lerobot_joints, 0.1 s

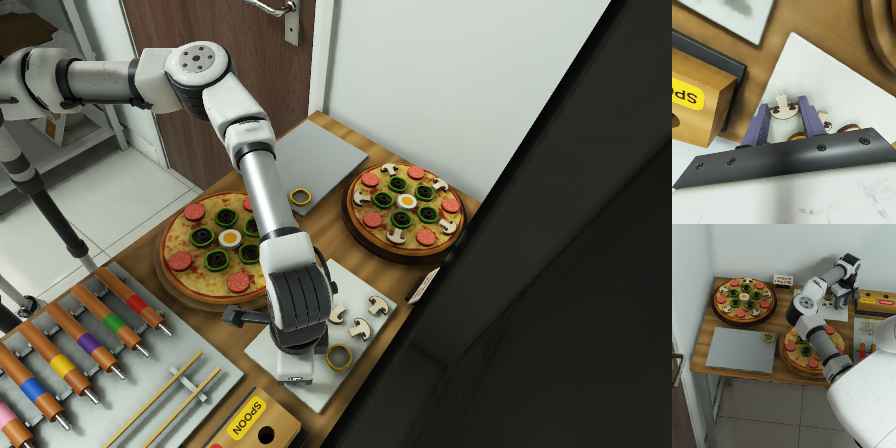R joints 3 100 102 77 78 81 -73, 704 -391 22, 0 1 -100, 8 100 1, 40. Torso joints 564. Base. Camera 669 -612 674, 17 59 -79, 98 -14 11
{"j1.pos": 2.8, "j2.pos": 99.6, "j3.pos": 102.0, "j4.pos": 76.7, "j5.pos": 77.7, "j6.pos": 81.1, "j7.pos": -73.0, "grip.pos": 36, "t1.pos": 563.6, "forward.pos": 0.0, "left.pos": 0.0, "turn_left.pos": 0.0}

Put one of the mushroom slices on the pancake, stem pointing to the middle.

{"j1.pos": 1.9, "j2.pos": 101.1, "j3.pos": 100.8, "j4.pos": 77.5, "j5.pos": 76.6, "j6.pos": 82.5, "j7.pos": -71.2, "grip.pos": 36, "t1.pos": 563.7, "forward.pos": 0.1, "left.pos": 0.1, "turn_left.pos": 0.0}
